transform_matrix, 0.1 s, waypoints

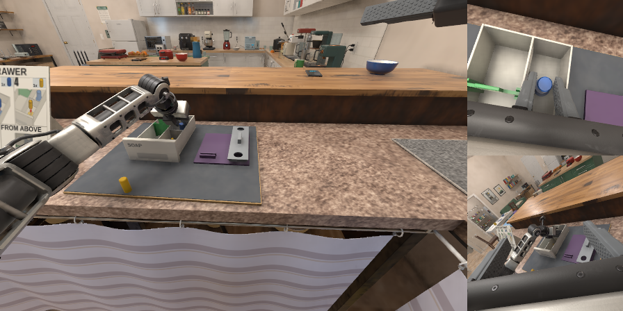R 428 -59 383, 64 76 -12, 68 -64 -36, 110. L 692 347 60, 65 8 -76, 12 -99 0, 26. Camera 126 19 343, 80 18 -57, 22 -98 0
right matrix: 0.349 0.683 0.642 0.428 -0.147 -0.637 0.757 -0.059 0.926 -0.358 -0.121 0.383; gripper: 0.110
left matrix: 0.753 0.122 0.646 0.692 0.093 -0.992 0.080 0.347 0.651 0.000 -0.759 0.060; gripper: 0.026

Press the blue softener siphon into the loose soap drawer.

right matrix: 0.348 0.683 0.642 0.428 -0.147 -0.636 0.757 -0.059 0.926 -0.358 -0.121 0.383
left matrix: 0.751 0.129 0.647 0.691 0.096 -0.992 0.086 0.347 0.653 -0.003 -0.757 0.061; gripper: 0.027
